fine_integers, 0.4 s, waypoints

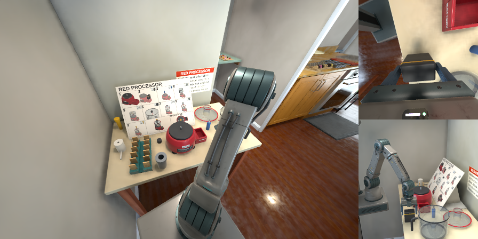R 284 -381 69, 0 0 -100, 97 -24 0, 91. Base. Camera -3 110 684, 66 -36 -66, -48 -88 0
28388,-38094,6900,24690,19402,20,9100,0,0,0

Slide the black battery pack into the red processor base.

28400,-38106,6706,24675,19396,13,5100,2,0,0
